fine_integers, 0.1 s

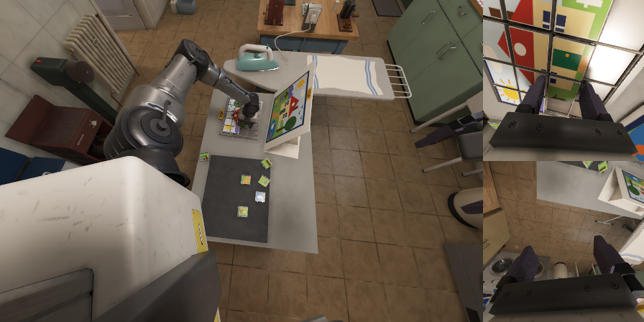R 499 43 588, 0 0 -100, 0 100 0, 94. L 336 572 25, -14 6 -99, 90 -40 -16, 60. Base. Head 75 69. Camera 174 54 814, 9 35 -93, 97 -26 0
49922,4274,58842,3,31410,22,9400,33568,57155,2512,-25208,-16373,1299,5989,0,0,0,13089,11987

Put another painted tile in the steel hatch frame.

49921,4273,58847,6,31406,21,9400,33614,56938,2912,-25139,-16484,1308,5992,-5,2,1,13089,11974
